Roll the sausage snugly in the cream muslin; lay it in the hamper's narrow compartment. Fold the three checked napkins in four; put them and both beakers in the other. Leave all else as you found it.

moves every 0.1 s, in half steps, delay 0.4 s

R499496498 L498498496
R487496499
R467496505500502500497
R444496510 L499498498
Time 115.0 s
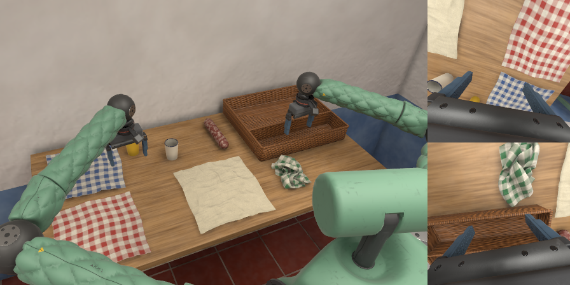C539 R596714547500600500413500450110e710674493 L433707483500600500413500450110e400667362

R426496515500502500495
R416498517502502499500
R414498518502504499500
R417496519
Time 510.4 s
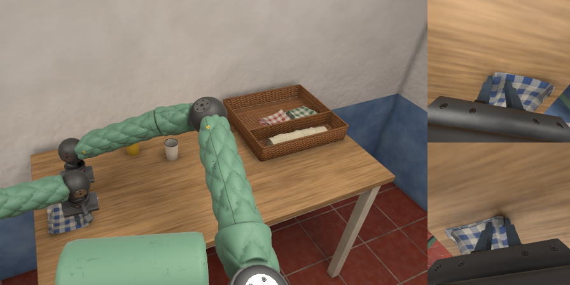C539 R386749471500599487593505537026e504647469 L396749446490599513408495461026e314667352

R494500496500500500495 L491502495500500500494
R493500494 L493502494
R494500496500500500494 L493502494500500500495
R494500496500500500494 L493502494500500500495
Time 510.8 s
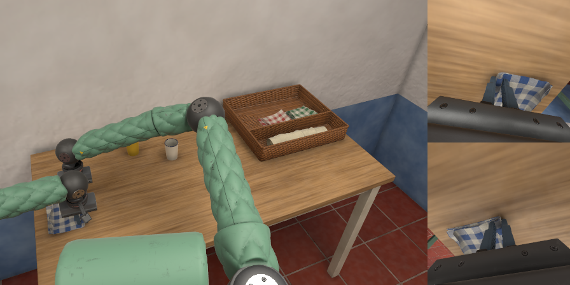C539 R385749470501599487593504537013e502647469 L394749445490599513408495461014e313667351

R494500496500500500495 L493502494500500500495
R497500497500500500495 L496502495500500500495
R499500498500500500495
hold
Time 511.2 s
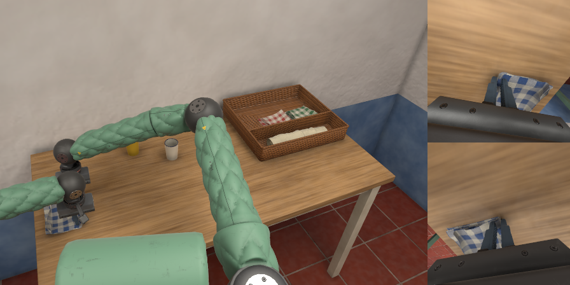C539 R383749469501599487593504538011e501647468 L393749445490599513408496461010e312667349

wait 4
R500488500 L499490498
R500476500 L499478498
R500460500501500497500 L499462498
R499448498e484484492 L500450500502500499500e498482496
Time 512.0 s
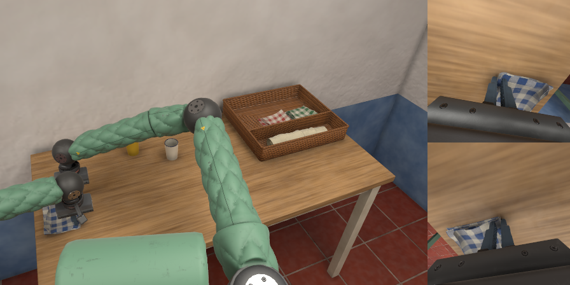C539 R382749469501599487593504538010e500647468 L392749444490599513408496461009e312667349

R499446498499500498500 L500448500e501478497
R500454500499500498500 L500454500501500497500
R501466502499500498500 L500464500
R500476500 L501476502
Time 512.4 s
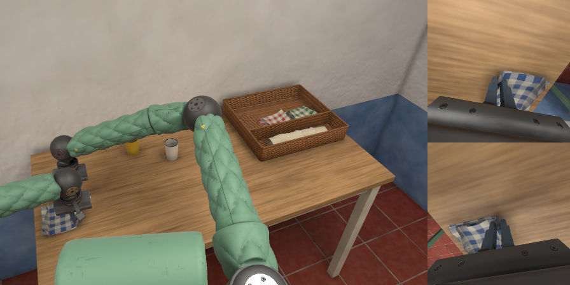C539 R382742469502599487593503538010e500643467 L391742445490599513408496461008e311664347

R500486500499500498500 L503488501
hold
hold
L504496498
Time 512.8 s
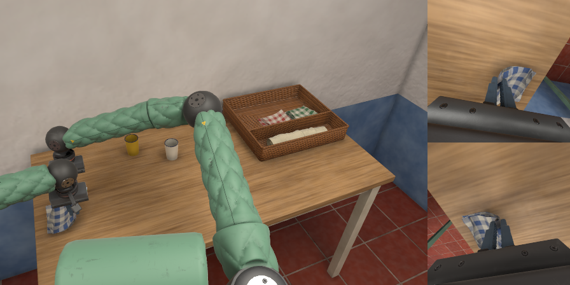C539 R382735469503599486593502538010e500640466 L391735445492599514408498461008e311660346

hold
hold
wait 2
L504498498
hold
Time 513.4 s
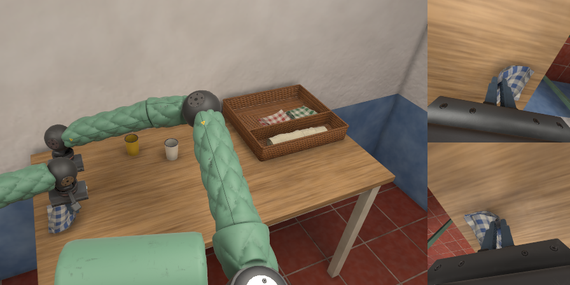C539 R381734470504599486593502538010e500640466 L391734445492599514408498461008e311660346

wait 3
R503482501 L502482499
R503464501 L503464501502500499500
R505446502502500499500 L503446503
R506434504 L504434505e506476504
R504430509 L506428508e510470509
R505428513 L508428514499500498500e511474511
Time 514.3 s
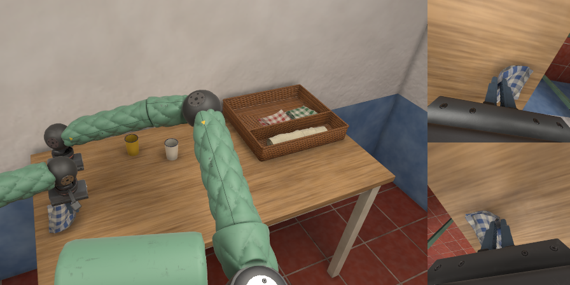C539 R381731470504599486593502538010e500638466 L391731445492599514408498461008e311659345

R507428517499500498500 L509428516
R511424521 L511426521502500499500
R517418530502498499500 L517420530
R522416538e504480494 L525416540e533468538
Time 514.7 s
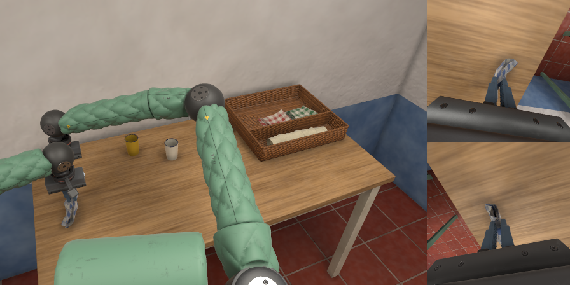C539 R382717472504599487593501538010e503632464 L392717447493599515408499461008e312651345

R528418547e506484493 L533418549e540464551
R533424554e506492498 L536426557501498502500
R533440560e503504503 L538442560
R532456562e500510504 L537456563
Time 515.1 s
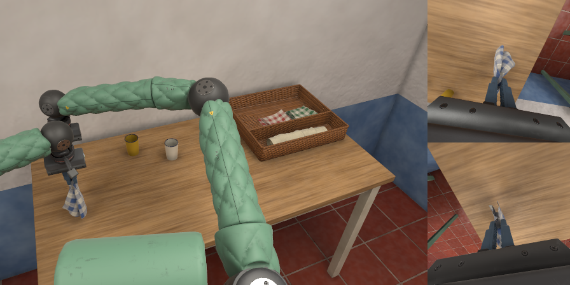C539 R385700478505599487592500538010e506625462 L395700453494599515408500461008e317644349

R534470566500498500500e499514507 L536468567
R537472569 L538472571
R537476569 L539476568
R535484564 L535484564
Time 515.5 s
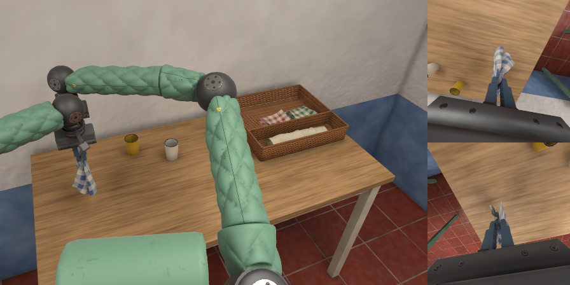C539 R391688491505599487592500538010e510622462 L403688466493599515408499461008e327637360

R528490551 L528490551
R520494537 L520494537
R509496518 L509496516
L501496502502498499500
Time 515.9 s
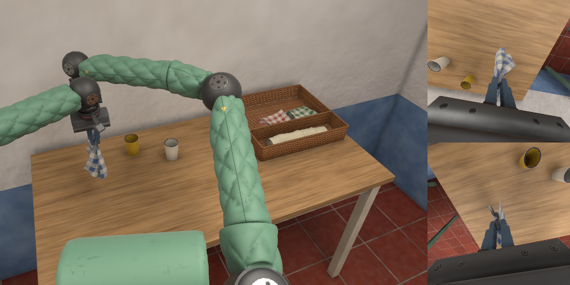C539 R399683506505599487592500539010e514623463 L410684481493599515408499460008e338636372

hold
L500496496500500500500
hold
hold
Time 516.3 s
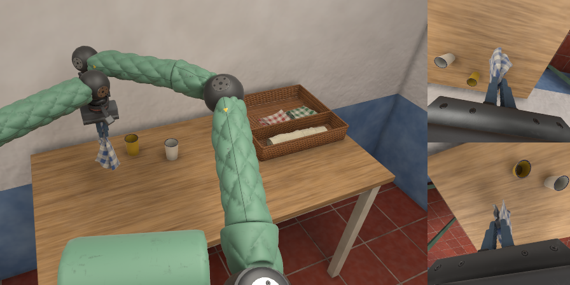C539 R402683511505599487592500539010e515624463 L413683487493598516408500460008e342636376

R498498496 L498498496
R496496495 L496498495
hold
hold
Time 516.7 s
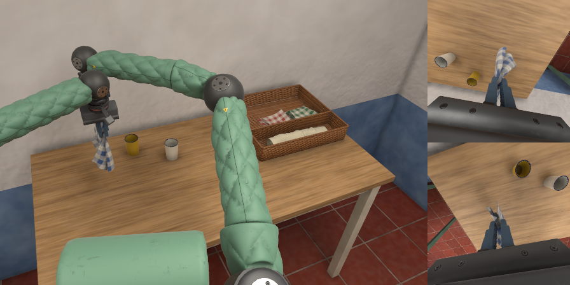C539 R402683511505599487592500539010e515624463 L413683487493599516408499460008e343636376

hold
hold
hold
hold
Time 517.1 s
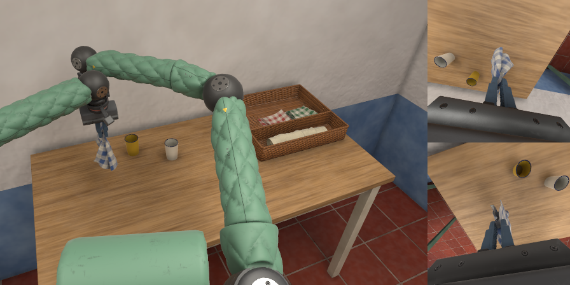C539 R402683511505599487592500539010e514624463 L413683487493599516408500460008e342636376

hold
B500497500
B500492500
B501487501
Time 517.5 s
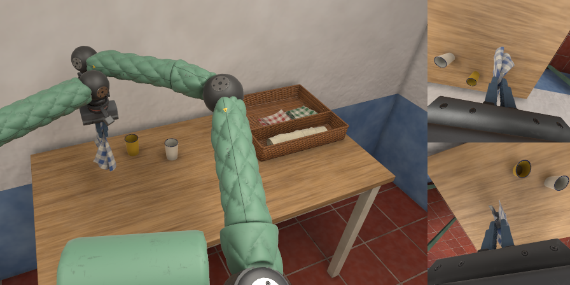C539 R402683511505599487592500539010e514624463 L413683487493599516408499460008e342636376

B501482501
B502477500
B502472500
B502466500
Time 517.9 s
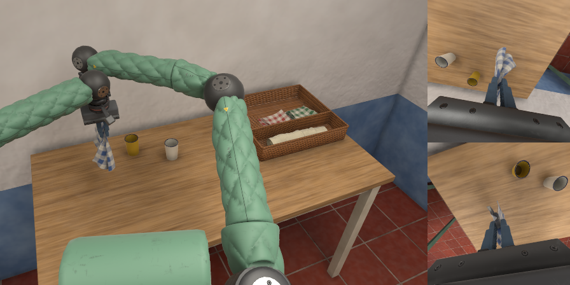C539 R404683512506599487592500539010e517624465 L415683488493598516408500460008e345636378

B502462500
B503459500
B503454500
B503450500
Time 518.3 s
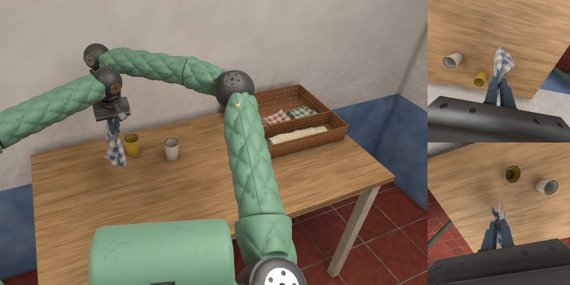C539 R413683519506599487592500539010e527624472 L425683495493599516408500460008e355636384

B503446501
B503445501
B503442500
B504439500
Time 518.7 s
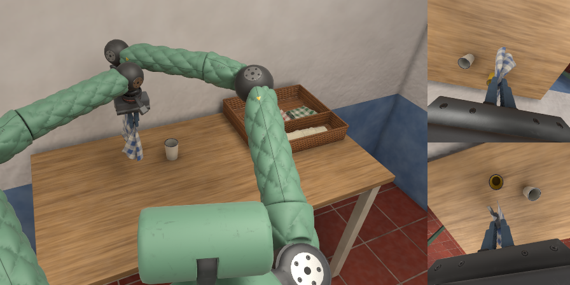C539 R429683530506599487592500540010e543624483 L441683505493599516408500460008e371636395

B504438500
B504438501
B504437500
B504435500
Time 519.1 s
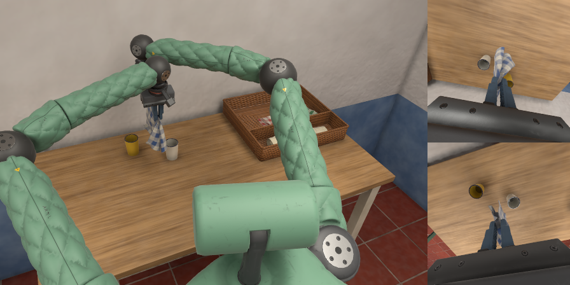C539 R450683543505599487592500540010e563624496 L461683519493598516409500459008e391636408

B504435501
B504438501
B504438500
B503439500
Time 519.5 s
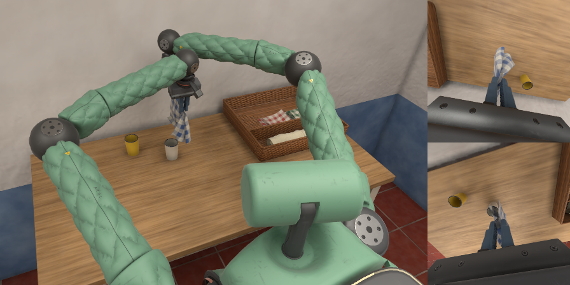C539 R472683558506599487592500540010e586624512 L484683534493599516409500459008e414636423

B503441501
B503444501
B503446500
B503450500
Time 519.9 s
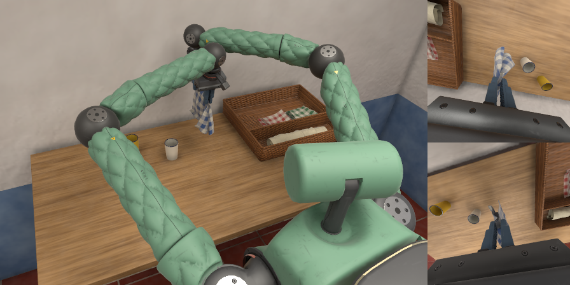C539 R495683573505599487592500540010e608624526 L506683549492599515409499459008e436636438

B503453500
B503457500
B503461501
B502466501
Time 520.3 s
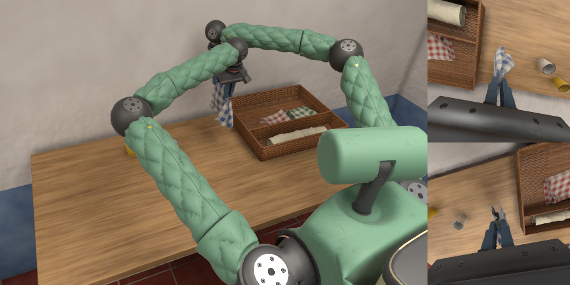C539 R514683586505599487592500540010e627624539 L525683562492599515409499459008e455636450

B502469500
B502474500
B501480500
B501485500
